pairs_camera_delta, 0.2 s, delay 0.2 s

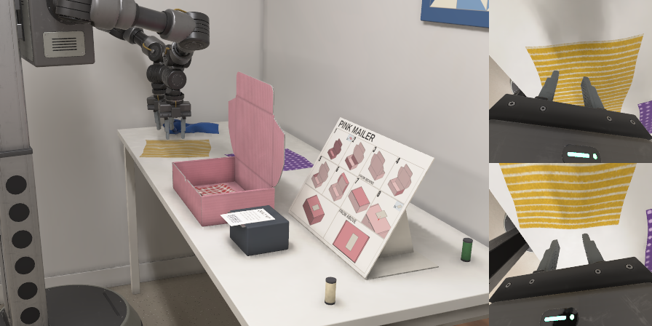R -250 -100 2216, -2 95 32, 97 -5 22, 44. L -312 -143 2410, 7 95 32, 96 2 -28, 44. Base. Camera 1412, 1 -96 -29

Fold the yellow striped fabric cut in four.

R: position x=+1 y=+9 z=+16 rotation rx=-0.9 ry=+2.1 rz=+0.4 | L: position x=+18 y=+1 z=+14 rotation rx=-1.2 ry=-12.2 rz=-1.6
